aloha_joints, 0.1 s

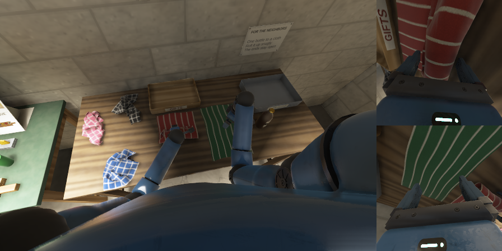R joints 18 6 108 2 -106 -57, 474 -331 139, 14 0 -99, -64 77 -9, 94. L joints -37 4 88 -18 -70 130, 488 -14 39, 47 0 -88, -88 0 -47, 89. Torso joints 777. Base. Camera 95 -13 865, 47 -9 -88, -19 -98 0
[-0.649, 0.068, 1.539, -0.309, -1.222, 2.268, 0.95, 0.307, 0.105, 1.887, 0.042, -1.856, -0.990, 1.00, 0.777, 0.000, 0.000, 0.000]

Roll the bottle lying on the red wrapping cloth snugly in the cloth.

[-0.645, 0.070, 1.529, -0.308, -1.212, 2.266, 0.95, 0.307, 0.106, 1.886, 0.042, -1.856, -0.990, 1.00, 0.777, 0.000, 0.000, 0.000]
